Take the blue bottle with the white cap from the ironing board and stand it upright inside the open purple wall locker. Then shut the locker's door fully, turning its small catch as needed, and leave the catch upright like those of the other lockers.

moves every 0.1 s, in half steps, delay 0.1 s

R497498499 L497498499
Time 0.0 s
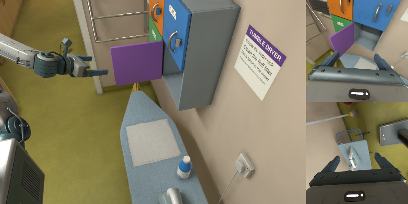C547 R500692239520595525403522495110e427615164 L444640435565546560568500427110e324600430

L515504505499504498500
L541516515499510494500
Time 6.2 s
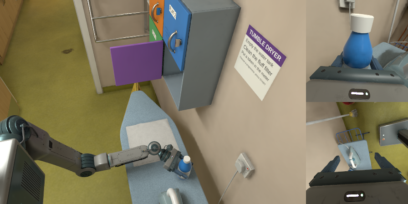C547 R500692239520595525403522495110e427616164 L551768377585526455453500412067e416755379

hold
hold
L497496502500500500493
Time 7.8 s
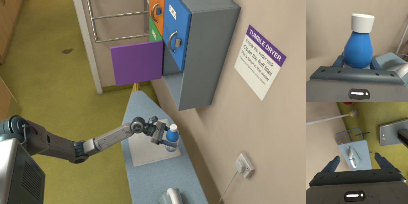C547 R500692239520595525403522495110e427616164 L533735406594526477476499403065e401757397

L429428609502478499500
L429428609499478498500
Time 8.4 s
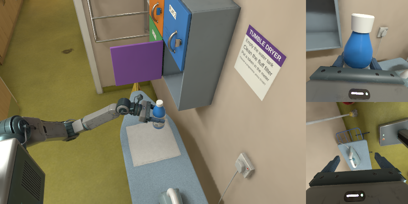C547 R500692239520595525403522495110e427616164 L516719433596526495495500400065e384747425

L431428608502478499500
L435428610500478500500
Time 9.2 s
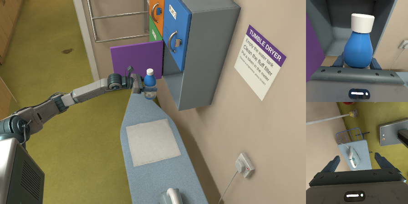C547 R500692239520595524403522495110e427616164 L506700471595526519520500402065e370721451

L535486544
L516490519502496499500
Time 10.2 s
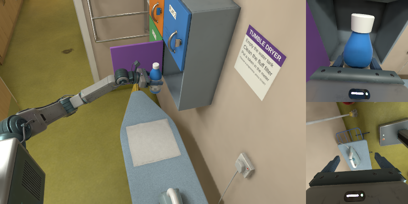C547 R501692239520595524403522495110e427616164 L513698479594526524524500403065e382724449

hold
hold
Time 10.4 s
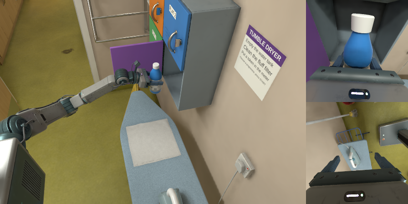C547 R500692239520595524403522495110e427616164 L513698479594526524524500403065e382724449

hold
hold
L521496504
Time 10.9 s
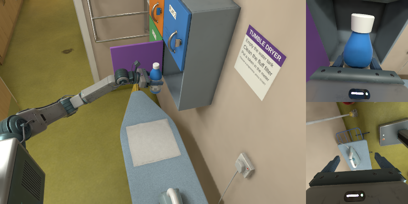C547 R500692239520595524403522495110e427616164 L513698479594526524524500403065e383724448

L606500526
L623502528
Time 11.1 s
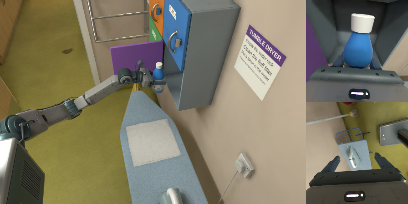C547 R500692239520595524403522495110e427616164 L519698481594526523524500403065e391726445

L628500529
L625502527
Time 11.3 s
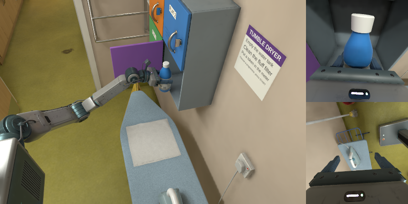C547 R500692239520595524403522495110e427616164 L529699483594526523524500403065e403726441

L615504526
L594512519
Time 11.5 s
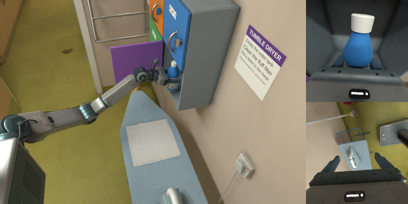C547 R501692239520595524403522495110e427616164 L540700486594526523524500403065e415724436

L572518516
L542522508
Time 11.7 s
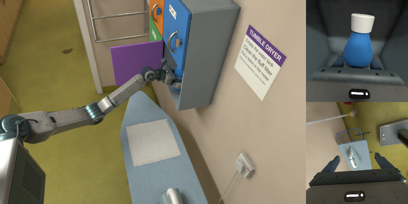C547 R501692239520595524403522495110e427616163 L549701488594526523524500403065e424720433

L516520504
L501512502
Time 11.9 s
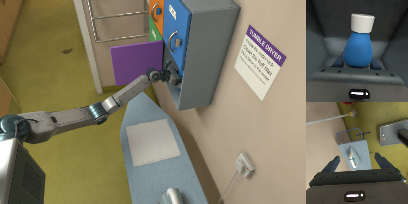C547 R501692239520595525403522495110e427616163 L554703489594526523524500403065e429717431

hold
hold
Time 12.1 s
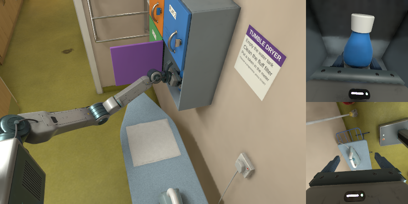C547 R501692239520595525403522495110e427616163 L555705489594526523524500403065e429717431

hold
hold
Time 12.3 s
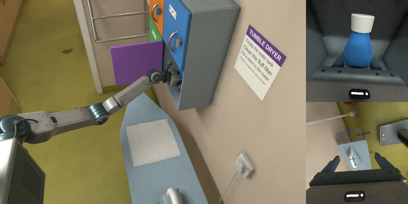C547 R500692239520595525403522495110e427616163 L555705489594526523524500403065e429717431

L497500499500500500519
hold
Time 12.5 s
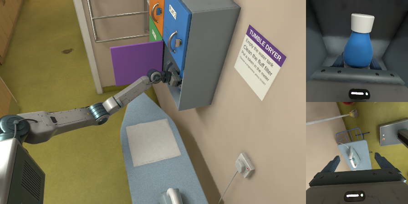C547 R500692239520595525403522495110e427616163 L555705489594526523524500403065e429717431

hold
hold
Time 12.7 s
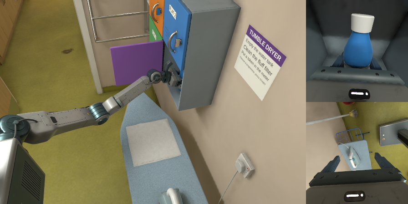C547 R500692239520595525403522495110e427616163 L555705490594526523524500403065e429717431

hold
hold
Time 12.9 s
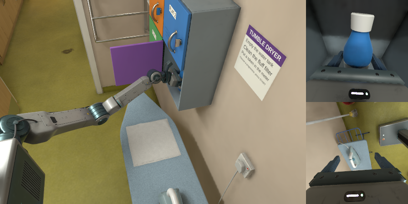C547 R500692239520595525403522495110e427616164 L555706489594526523524500403084e429717431

L492496498500500500526
L470494492
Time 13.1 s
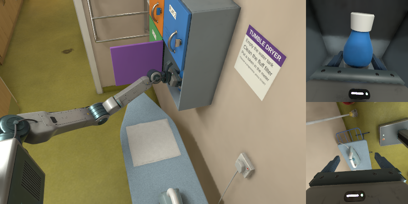C547 R500692239520595525403522495110e427616164 L555706489594526523524500403093e429717431

L440494484
L408494477
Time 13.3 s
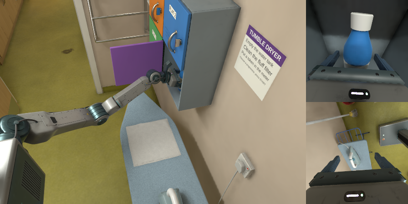C547 R500692239520595525403522495110e427616163 L553706489594526523524500403110e428718431

L387494473
L377492472
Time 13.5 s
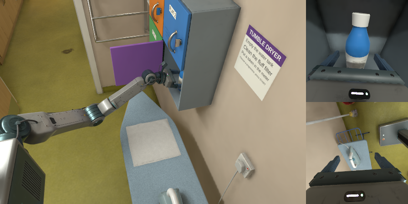C547 R500692239520595525403522495110e427616163 L546705487594526524525500403110e422722433

L375490469
L375488469
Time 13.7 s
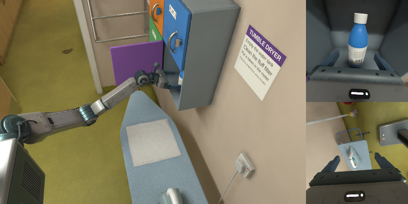C547 R500692239520595525403522495110e427616163 L536705485594526524525500403110e412727436

L376488466
L377488468
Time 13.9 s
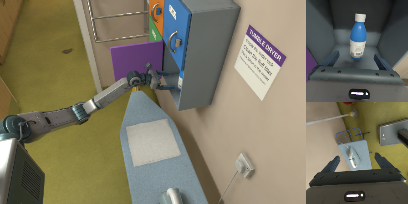C547 R500692239520595525403522495110e427616163 L526704482594526524525500403110e400729440

L377488468
L385488470
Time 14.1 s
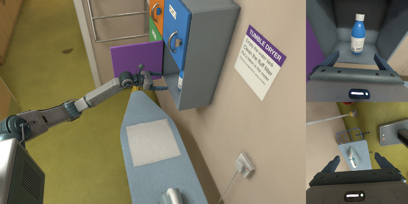C547 R500692239520595525403522495110e427616164 L516703480594526524525500403110e388728444

L401488472
L435490480
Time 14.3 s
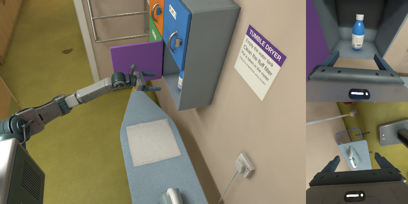C547 R500692239520595525403522495110e427616164 L506703478594526524525500403110e374723450

L468494489
hold
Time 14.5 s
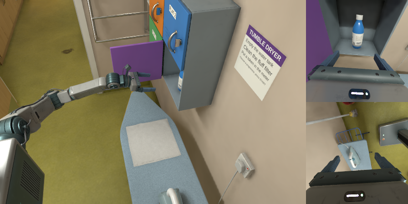C547 R500692239520595525403522495110e427616164 L501702476594526524525500403110e365717454

hold
hold
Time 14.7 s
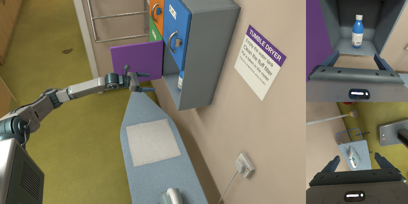C547 R500692239520595525403522495110e427615164 L500702476594526524524500403110e363715455

hold
hold
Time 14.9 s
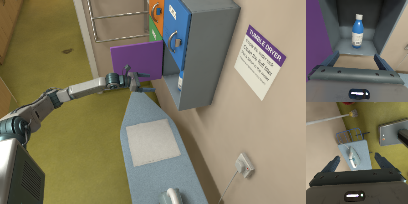C547 R501692239520595524403522495110e427615164 L501702476594526524524500403110e363715455

hold
L492496498
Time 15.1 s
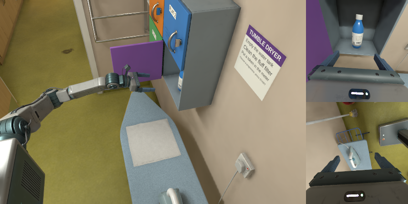C547 R500692239520595525403522495110e427616164 L500702476594526524524500403110e363715455

L493496500
hold
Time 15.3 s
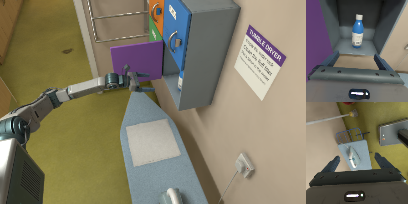C547 R500692239520595525403522495110e427616164 L500702476594526524524500403110e363715455

hold
hold
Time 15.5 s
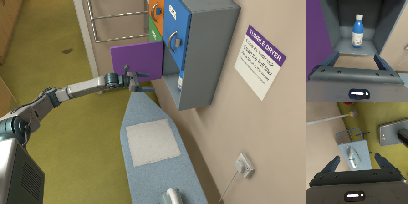C547 R500692239520595525403522495110e427616164 L500702476594526524524500403110e362714455

L494470497500502500460
L490442494501506502460
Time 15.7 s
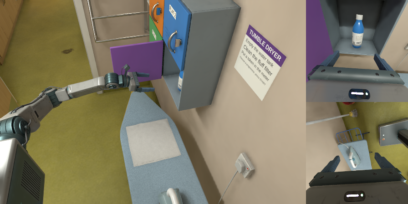C547 R500692239520595524403522495110e427616164 L500702476594526523524500403110e362714456

L483402491501510502460
L480380489501512502500
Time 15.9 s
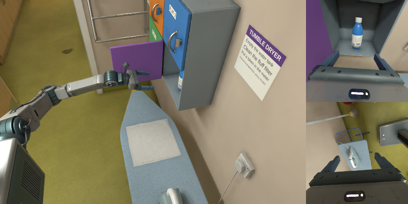C547 R500692239520595525403522495110e427616164 L499697476594526522523500403109e362711457

L477362488499514503460
L477356488499514503460
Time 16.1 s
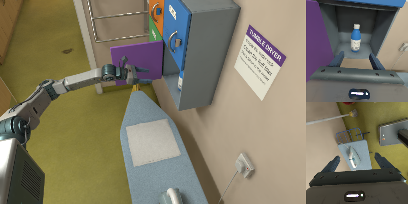C547 R500692239520595524403522495110e427616164 L498687475595527519519500402070e360704460

L477354488500514504460
L476356491502514503460
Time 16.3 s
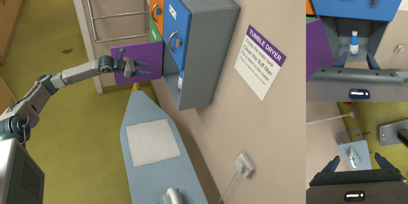C547 R500692239520595525403522495110e427616164 L496675474595528515515500401049e360697463

L474358499502518503475
L470366515502522503500
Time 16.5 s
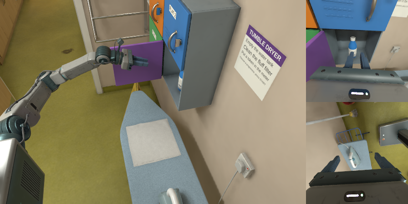C547 R500692239520595525403522495110e427615164 L494664473595529511511501401013e362693464

L460392547500528504500
L452422577501534506500
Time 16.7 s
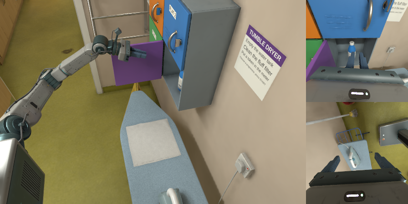C547 R500692239520595525403522495110e427615164 L492653475595530505505501400013e366690465

L445456604500538507500
L441480618500540507500
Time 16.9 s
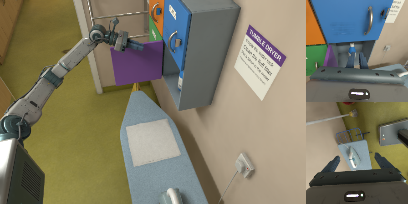C547 R500692239520595525403522495110e427616164 L488647481594533496496502400013e368687466

L443498624501542509500
L444510623502542508500
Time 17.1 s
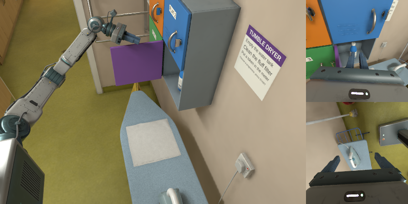C547 R500692239520595525403522495110e427616164 L483646492593535485484501401013e372686466

L451518610502540508500
L456522595502538508500
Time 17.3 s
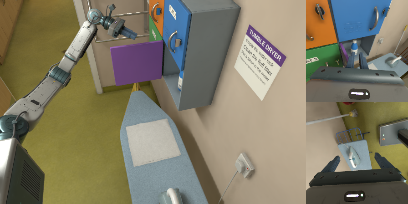C547 R500692239520595524403522495110e427616164 L479646503589537475472501404013e380685466

L463534572502532508500
L471554542501524506500
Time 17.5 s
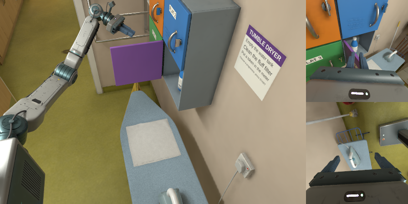C547 R500692240520595524403522495110e427616164 L475648511586538465462501407013e389680465

L481572511501514506500
L489580485
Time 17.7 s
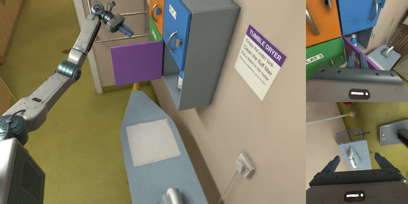C547 R500692239520595525403522495110e427616164 L473653514582539459455500411013e395675465

L497568463501500502500
L506544439499498498500
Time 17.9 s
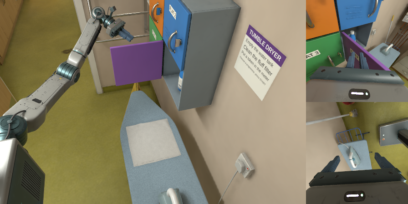C547 R500692239520595525403522495110e427616163 L473660513581540458454500411013e393678465

L514520420498496497500
L521504409498494497500
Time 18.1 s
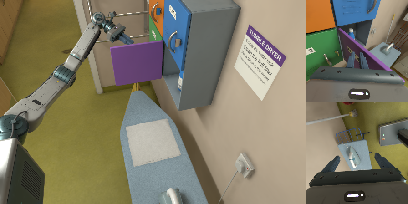C547 R500692240520595524403522495110e427616164 L473664509582540459455500411013e386684465

L530498401498494497500
L539496401498492497500
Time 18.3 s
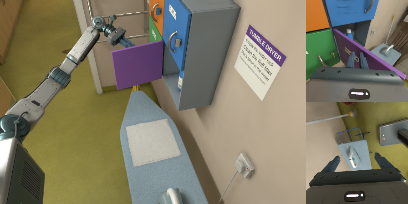C547 R500692240520595524403522495110e427616164 L475664502583539460457500410013e378687465

L550496404497492495500
L558496408497490495500
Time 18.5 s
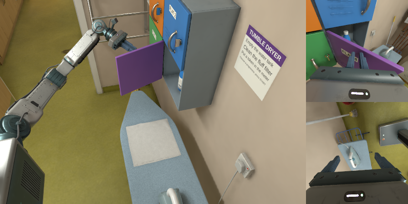C547 R500692239520595524403522495110e427615164 L479664494584538462459500409013e373688465

L567496417496490493500
L574496424499490494500
